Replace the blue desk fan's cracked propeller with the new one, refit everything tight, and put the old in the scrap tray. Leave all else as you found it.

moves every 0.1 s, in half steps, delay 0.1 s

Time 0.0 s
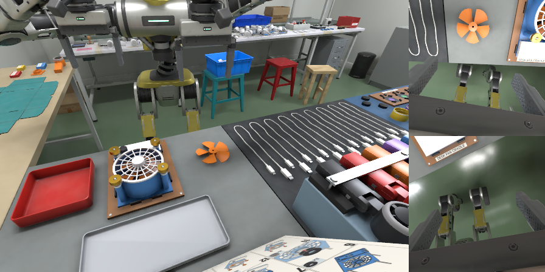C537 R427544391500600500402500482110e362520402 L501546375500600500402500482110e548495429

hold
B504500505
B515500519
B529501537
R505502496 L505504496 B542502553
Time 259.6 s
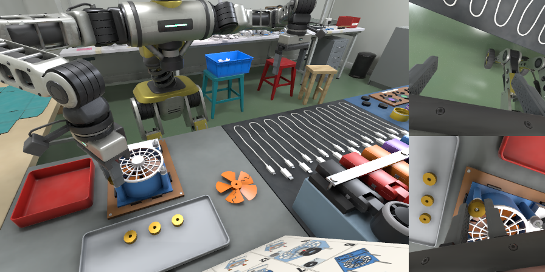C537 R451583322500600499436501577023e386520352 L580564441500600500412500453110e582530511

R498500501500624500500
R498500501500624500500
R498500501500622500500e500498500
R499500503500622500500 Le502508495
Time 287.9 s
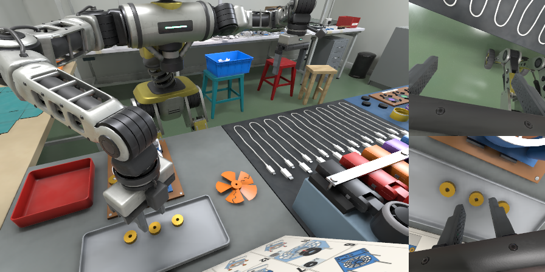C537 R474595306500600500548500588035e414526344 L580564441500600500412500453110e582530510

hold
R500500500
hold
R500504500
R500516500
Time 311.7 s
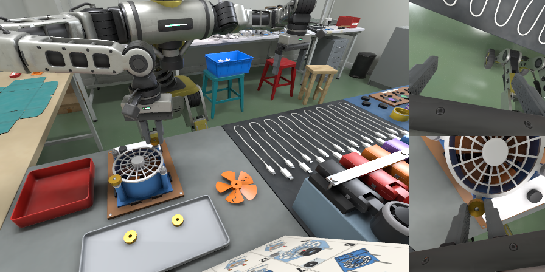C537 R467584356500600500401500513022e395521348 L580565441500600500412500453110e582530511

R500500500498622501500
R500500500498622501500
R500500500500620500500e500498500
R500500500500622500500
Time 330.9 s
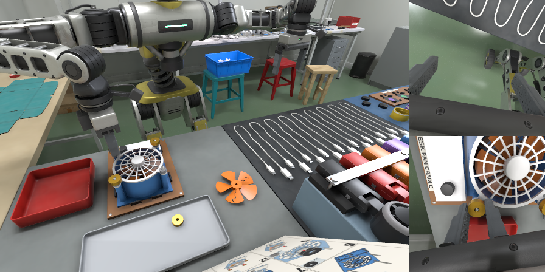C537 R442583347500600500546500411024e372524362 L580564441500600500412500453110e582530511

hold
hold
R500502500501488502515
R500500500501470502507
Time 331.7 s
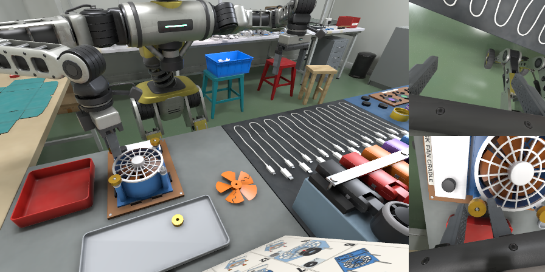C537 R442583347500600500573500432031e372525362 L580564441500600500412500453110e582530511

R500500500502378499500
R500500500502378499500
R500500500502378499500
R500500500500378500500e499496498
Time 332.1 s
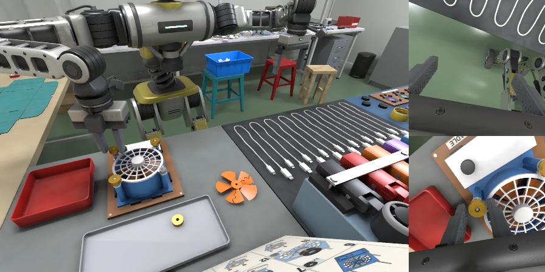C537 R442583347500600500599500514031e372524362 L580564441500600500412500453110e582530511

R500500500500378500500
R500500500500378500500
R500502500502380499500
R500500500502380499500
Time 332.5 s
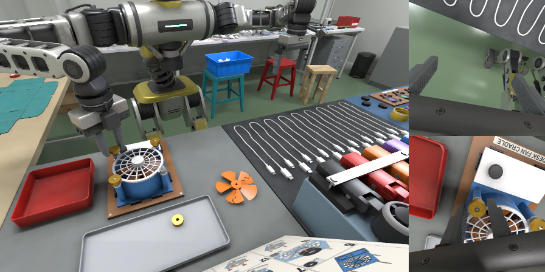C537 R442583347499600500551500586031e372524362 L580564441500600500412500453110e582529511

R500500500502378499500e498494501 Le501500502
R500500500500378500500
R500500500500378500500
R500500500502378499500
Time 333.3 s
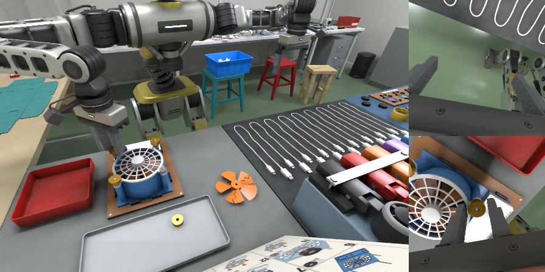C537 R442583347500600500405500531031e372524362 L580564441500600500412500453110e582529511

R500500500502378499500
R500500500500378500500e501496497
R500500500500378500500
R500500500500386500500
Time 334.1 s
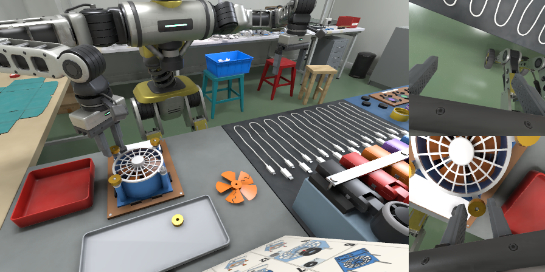C537 R442583347500600500457500410031e372524362 L580564441500600500412500453110e582530511

hold
R500500500500512500469
R500500500500530500500
R500500500500566500500
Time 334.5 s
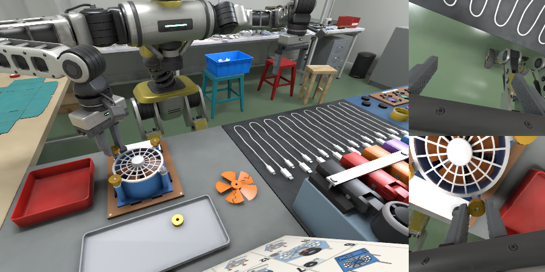C537 R442583347500600500452500412024e372524362 L580564441500600500412500453110e582530511

R500500500500602500500e502494499 Le501500502
R500500500500618500500
R500500500500622500500
R500500500500622500500
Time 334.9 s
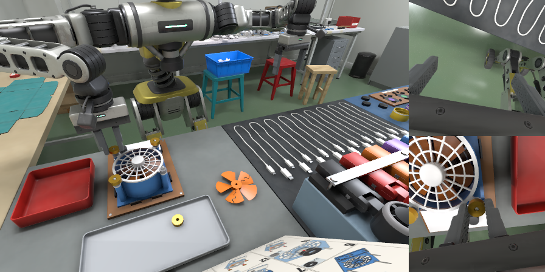C537 R442583347500600500406500467024e372523362 L580564441500600500412500453110e582530511

R500500500500622500500
R500500500498622501500
R500500500498622501500e501496497
R500500500500620500500
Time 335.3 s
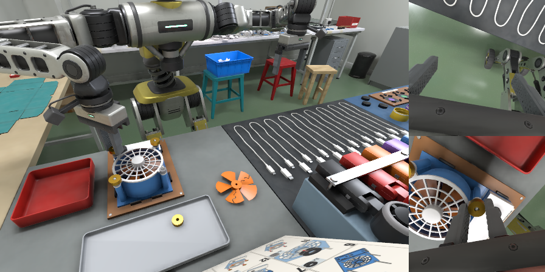C537 R442583347500600500415500553024e372524362 L580564441500600500412500453110e582530511

R500500500500620500500
R498500501500622500500
R498500501500622500500
R498500501500622500500e501496497
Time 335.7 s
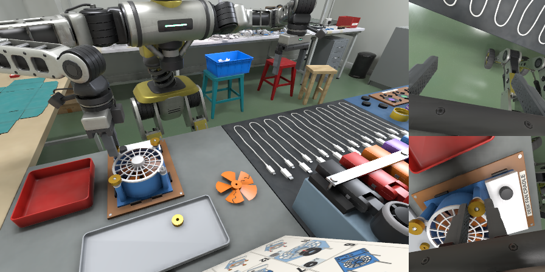C537 R442583347500600500488500599024e372524362 L580565441500600500412500453110e582529511

R498500501501622502500
R498500501501622502500
R498500501499622503500
R498500501498622501500
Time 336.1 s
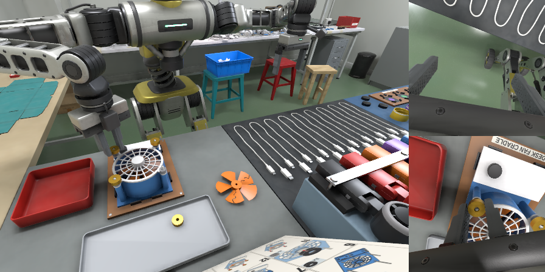C537 R442583347500600500570500571024e372524362 L580564441500600500412500453110e582529511

R498500501498622501500
R498500501501622502500e502494499 Le502500499
R498500501501622502500
R498500501500622500500
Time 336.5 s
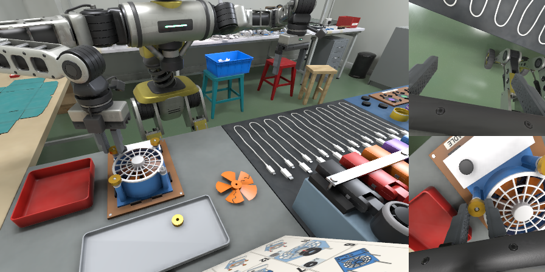C537 R442584347500600500599500489024e372524362 L580565441500600500412500453110e582529511

R501500502499622503500
R501500502499620503500
R501500502500612500500
R500500500500572500500
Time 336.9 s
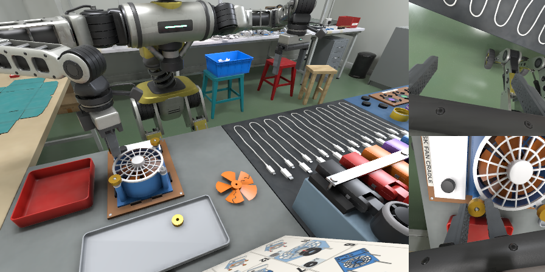C537 R442584347500600500555500416024e372525362 L580564441500600500412500453110e582529511

R500500500500528500500
hold
hold
R500500500500488500514
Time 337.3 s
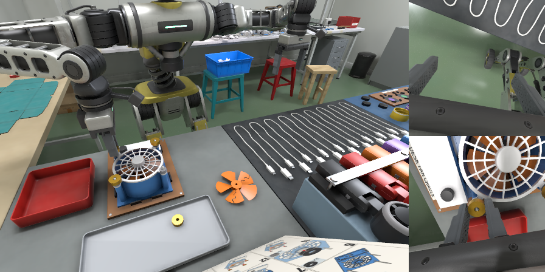C537 R442584347500600500535500406024e372525362 L580564441500600500412500453110e582529511

R500500500500470500507e499494498
R500500500500434500500 Le500506496
R500500500502398499500
R500500500502382499500
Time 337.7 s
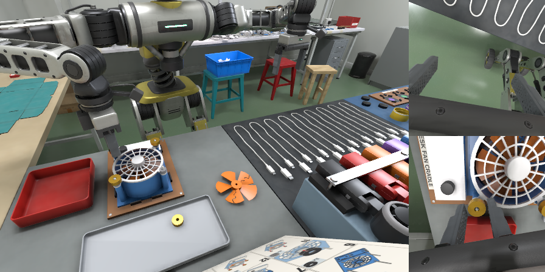C537 R442584347500600500565500424031e372524362 L580564441500600500412500453110e582529511

R500500500500380500500
R500500500500378500500e499496498
R500500500500378500500
R500500500502378499500
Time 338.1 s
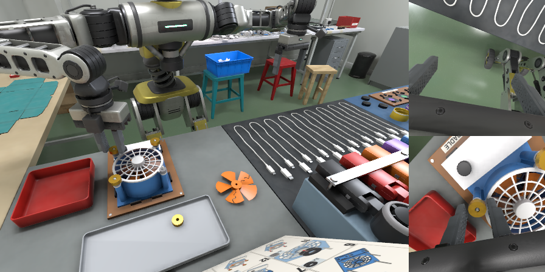C537 R442583347500600500600500503031e372524362 L580564441500600500412500453110e582530510

R500502500502378499500
R500500500500378500500e500494500 Le501500502
R500498500500378500500
R500498500502378499500
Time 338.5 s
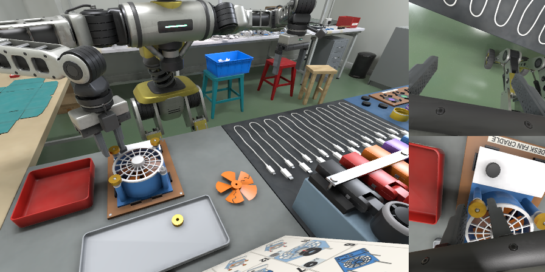C537 R442584347499600500560501580031e372524362 L580565441500600500412500453110e582530511

R500500500502380499500
R500502500500380500500
R500500500500378500500
R500500500502378499500e499496498
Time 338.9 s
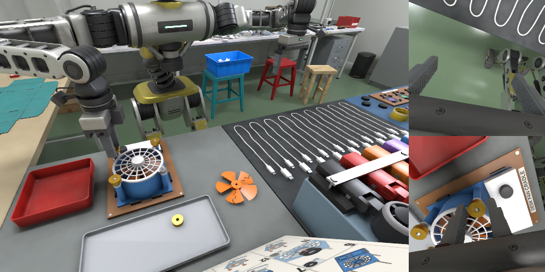C537 R442584347500600500475500597031e372524362 L580564441500600500412500453110e582530511

R500500500502378499500
R500500500500378500500
R500500500500378500500
R500500500502380499500
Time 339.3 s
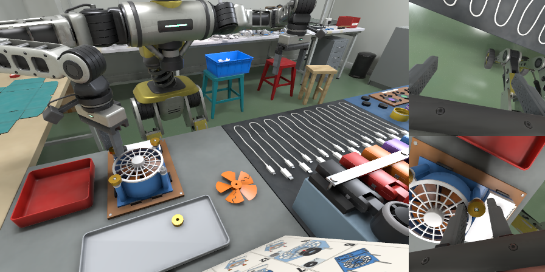C537 R442584347500600500409500541031e372524362 L580564441500600500412500453110e582529511

R500500500502380499500e500494500 Le501500502
R500500500500378500500
R500500500500378500500
R500500500500378500500
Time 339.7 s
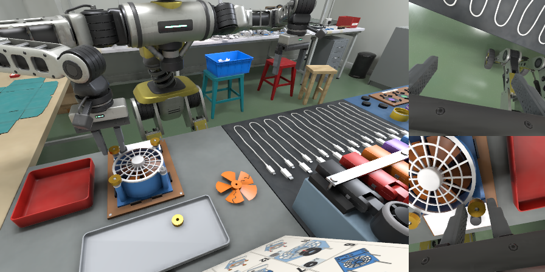C537 R442584347500600500417500445031e372524362 L580564441500600500412500453110e582529511

R500500500500386500500
R500500500500428500500
R500500500500474500500
hold
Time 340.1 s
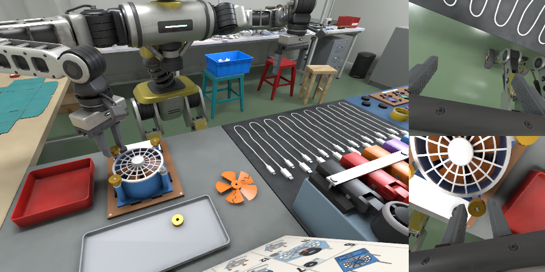C537 R442584347500600500457500410031e372524362 L580564441500600500412500453110e582529511

hold
R500500500500512500469
R500500500500530500500
R500500500500566500500e501496497
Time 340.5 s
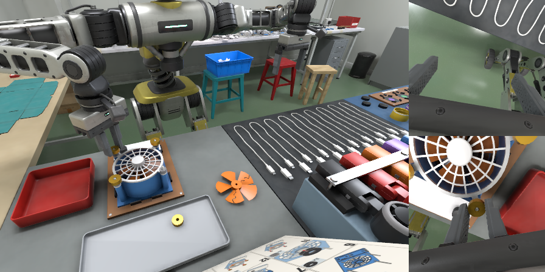C537 R442584347500600500452500412024e372524362 L580564441500600500412500453110e582529511

R500500500500600500500 Le500508500
R500500500500618500500
R500500500500622500500e499498498
R500500500500622500500
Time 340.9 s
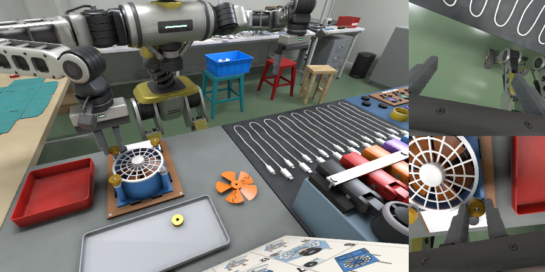C537 R442584347500600500406500467023e372524362 L580564441500600500412500453110e582530511

R500500500500622500500
R499500498500622500500
R499500498498622501500
R500500500498622501500e502496499 Le501500502
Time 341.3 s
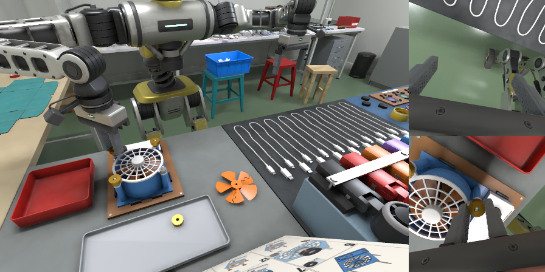C537 R442584347500600500415500553023e372524362 L580564441500600500412500453110e582529511

R500500500500622500500
R498500501500622500500
R498500501500622500500
R498500501500620500500
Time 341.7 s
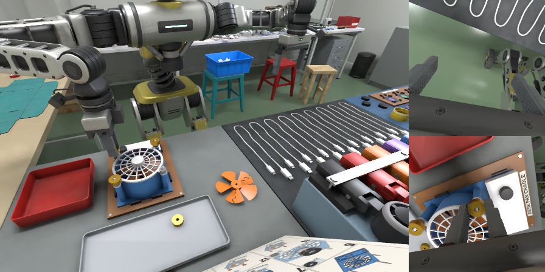C537 R442584347500600500489500599023e372524362 L580564441500600500412500453110e582529511

R498500501501620502500e501496497
R498500501501622502500 Le500506500
R498500501498622501500
R498500501498622501500
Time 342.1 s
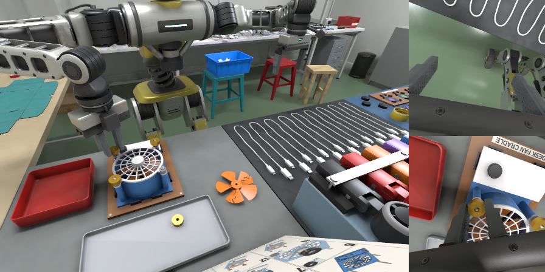C537 R442584347500600500570500571023e372524362 L580565441500600500412500453110e582530511

R498500501501622502500e501496497
R498500501501622502500
R499500503501622502500
R501500502498622501500
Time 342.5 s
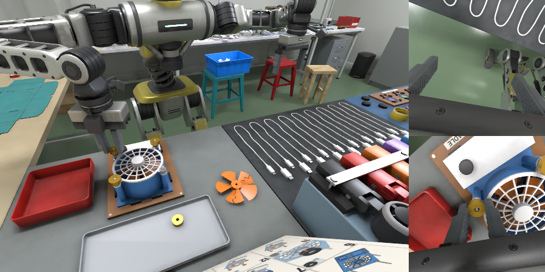C537 R442584347500600500599500490023e372524362 L580564441500600500412500453110e582530511

R501500502499622503500
R501500502501620502500e502496499 Le501500502
R501500502500612500500
R500500500500572500500
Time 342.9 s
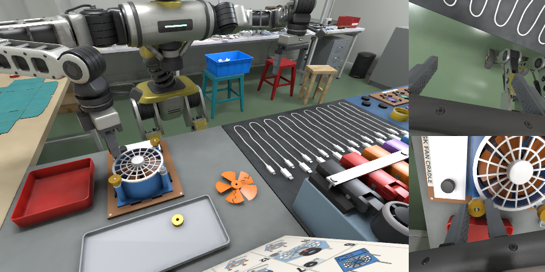C537 R442584347500600500555500416023e372524362 L580564441500600500412500453110e582530511

R500500500500528500500
hold
hold
R500500500500488500515
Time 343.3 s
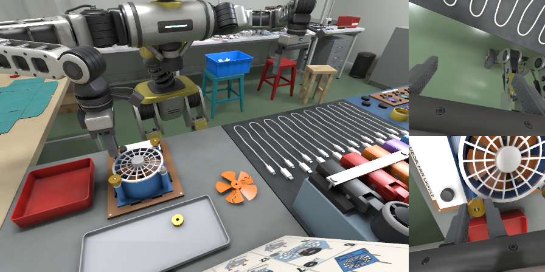C537 R442584347500600500535500406023e372524362 L580564441500600500412500453110e582530511

R500500500500470500507
R500500500500434500500
R500500500502400499500
R500500500502382499500
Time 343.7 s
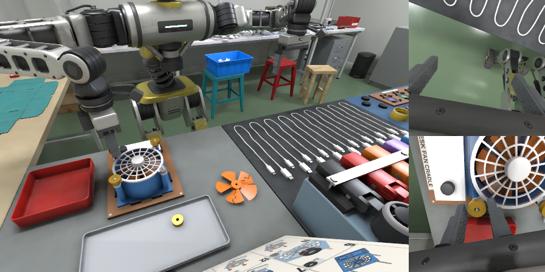C537 R442584347500600500565500424030e372525362 L580564441500600500412500453110e582530511

R500500500500378500500e501494497
R500500500500378500500
R500498500500378500500
R500500500500378500500
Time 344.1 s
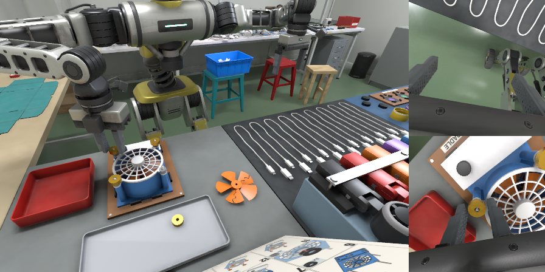C537 R442584347500600500600500503030e372524362 L580564441500600500412500453110e582529511

R500500500500378500500
R500500500502378499500
R500500500502378499500e500494500 Le501500502
R500500500500380500500
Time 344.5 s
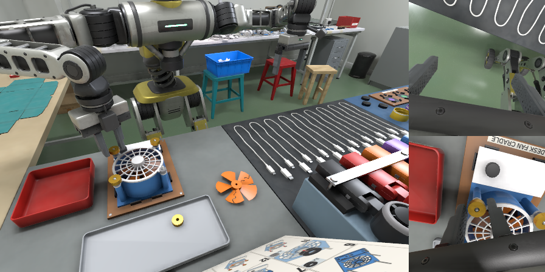C537 R442584347500600500550500586030e372524362 L580564441500600500412500453110e582529511

R500500500500380500500
R500500500502378499500
R500500500502378499500
R500500500500378500500e499498498
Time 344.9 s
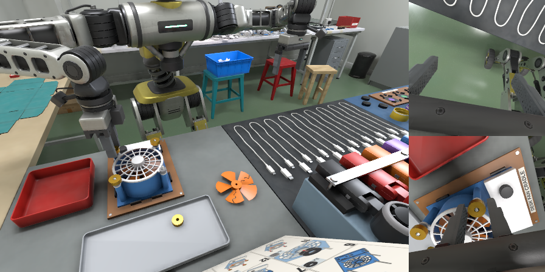C537 R442584347500600500475500597030e372524362 L580564441500600500412500453110e582529511

R500500500500378500500 Le500508500
R500500500502378499500
R500500500502380499500
R500500500500380500500e502496499
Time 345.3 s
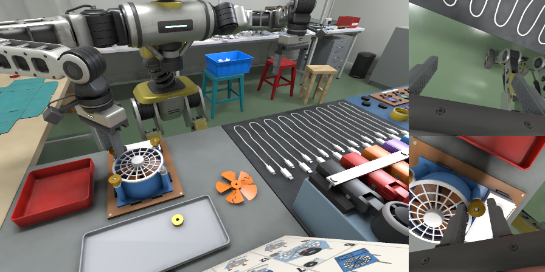C537 R442584347500600500409500541030e372524362 L580564441500600500412500453110e582530511

R500500500500378500500
R500500500500378500500
R500500500500378500500
R500500500500378500500
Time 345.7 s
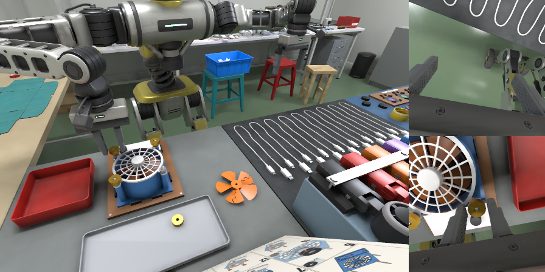C537 R442584347500600500411500455030e372524362 L580565441500600500412500453110e582529511

R500500500502386499500e502494499 Le502500499
R500500500502428499500
R500498500500474500500
R500500500
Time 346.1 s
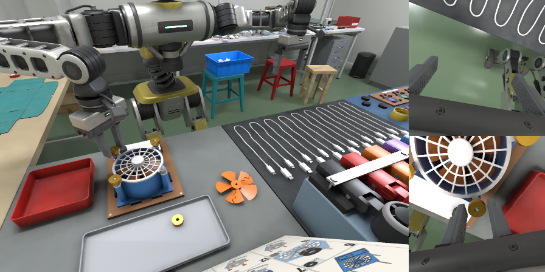C537 R442584347500600500457500410030e372524362 L580564441500600500412500453110e582530511

hold
R500500500500502500469
R498500501500512500500
R498500501500528500500
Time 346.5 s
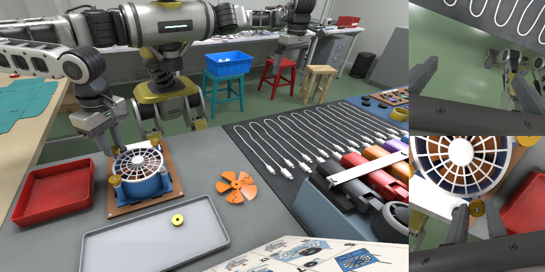C537 R442584347500600500456500410024e372524362 L580564441500600500412500453110e582529511

R500500500500566500500
R500500500500602500500
R500500500500618500500
R500500500499620503500
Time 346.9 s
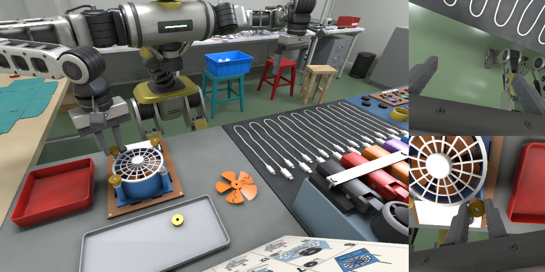C537 R442584347500600500415500447023e372524362 L580564441500600500412500453110e582529511

R500500500499622503500e501498497
R500500500500622500500 Le500506500
R500500500500622500500e499498498
R500500500498622501500
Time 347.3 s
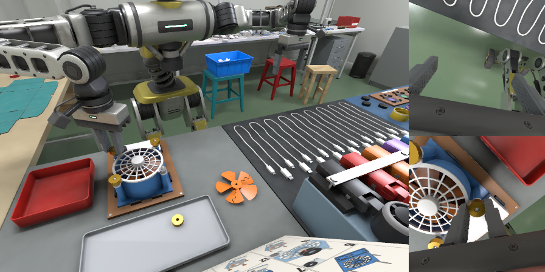C537 R442584347500600500405500533023e372524362 L580565441500600500412500453110e582530511

R500500500498622501500
R500500500498622501500
R500500500500622500500e500496500 Le501500502
R500500500500622500500
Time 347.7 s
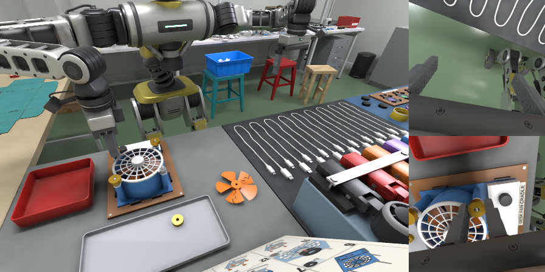C537 R442584347500600500467500594023e372525362 L580564441500600500412500453110e582530511

R500500500500622500500
R500500500498622501500
R500500500498620501500
R500500500498620501500e499498498
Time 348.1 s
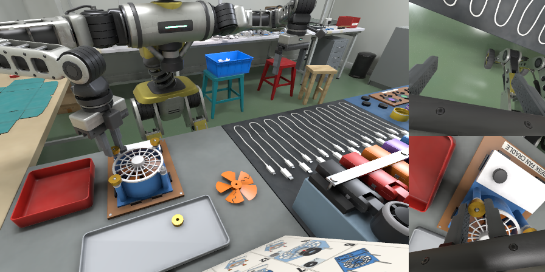C537 R442584347500600500553500585023e372524362 L580564441500600500412500453110e582530511

R500500500498622501500
R500500500498622501500
R500500500498622501500
R500500500499622503500e502496499 Le500502500
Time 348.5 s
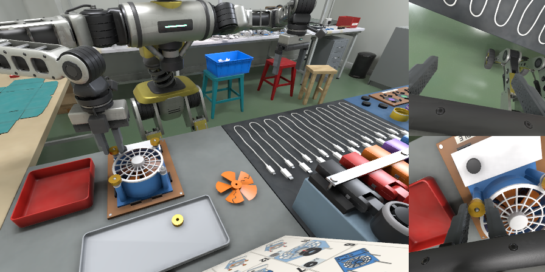C537 R442584347500600500599500512023e372525362 L580564441500600500412500453110e582529511

R500500500501622502500
R500500500500622500500
R500500500500622500500
R500500500501614502500
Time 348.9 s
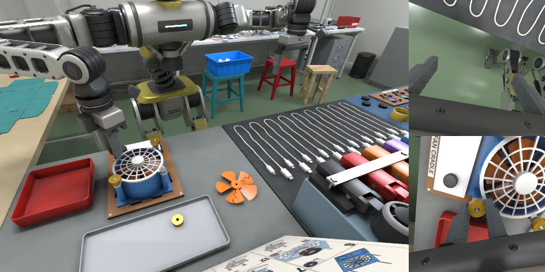C537 R442584347500600500571500430023e372524362 L580564441500600500412500453110e582530511

R500500500501572502500
R500500500500526500500
R500500500500504500500
hold
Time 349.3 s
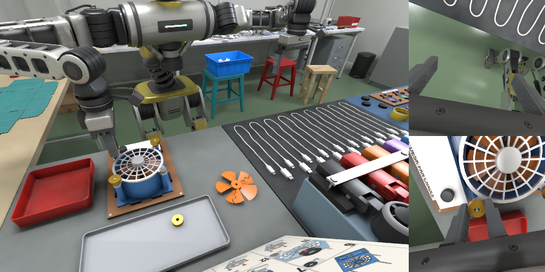C537 R442584347500600500535500406023e372525362 L580564441500600500412500453110e582530511

R500500500500498500514
R500500500500488500507
R500500500500472500500e501494497
R498500501500434500500
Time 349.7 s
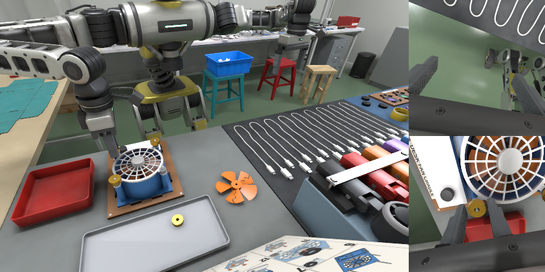C537 R442584347500600500541500409030e372525362 L580564441500600500412500453110e582530511

R500500500500398500500
R500500500500382500500
R500500500500380500500
R500500500500380500500e501496497
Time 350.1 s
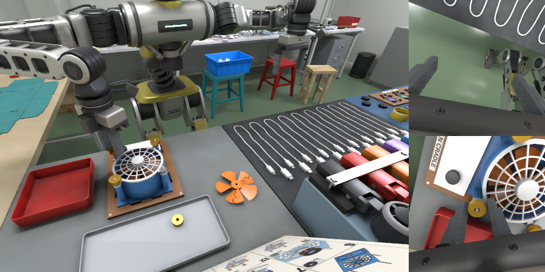C537 R442584347500600500591500460030e372525362 L580564441500600500412500453110e582529511

R500500500500378500500
R500500500500378500500
R500500500502378499500
R500500500502378499500
